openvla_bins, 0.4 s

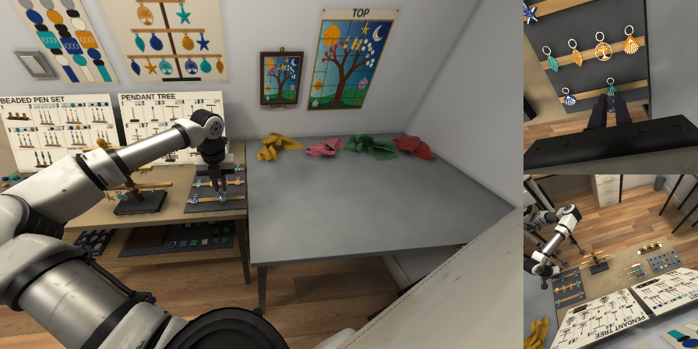R -139 43 588, -1 76 65, 100 -6 8, 14. Base. Camera 483, 0 -75 -66

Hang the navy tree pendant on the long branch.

73 142 106 184 126 131 0 128 128 128
